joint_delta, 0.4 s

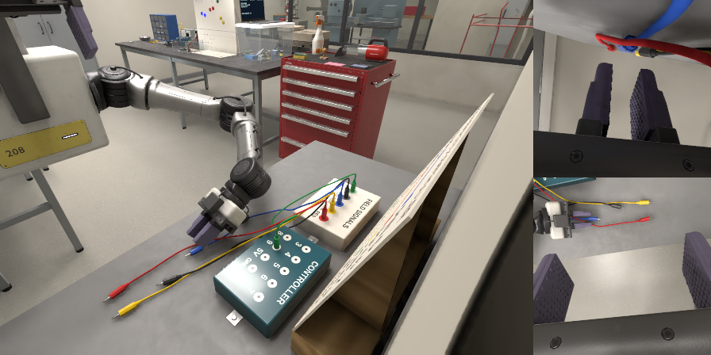R joints 124 14 -81 81 -83 102 -111, 521 -11 430, 42 0 -91, 0 -100 0, 94. L joints 73 43 -83 85 134 -58 105, 563 123 44, -12 -85 -52, 99 -14 -1, 19. Torso joints 254. Camera 961 -95 481, -56 62 -55, 75 67 0

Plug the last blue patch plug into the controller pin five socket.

L478489507475508484462500
